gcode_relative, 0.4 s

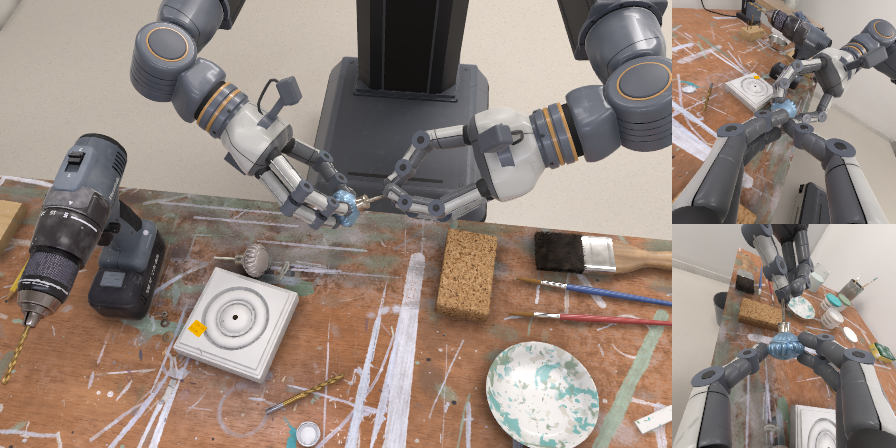R 725 -34 127, 34 82 -46, 87 -10 48, 30, tips 0 -25 145, 12 23 146, -12 22 146. L 722 34 159, 17 -89 -43, -88 -34 34, 0, tips 0 7 145, 12 -3 145, -12 -10 146. Camera 1081 48 660, -52 -13 -85, -15 99 -6

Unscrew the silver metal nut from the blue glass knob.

T1 G91 G1 X0.0 Y0.0 Z0.0 A0.0 B0.0 C0.0 S15.3
T2 G91 G1 X3.1 Y2.5 Z-3.2 A0.1 B43.6 C22.1 S0.0
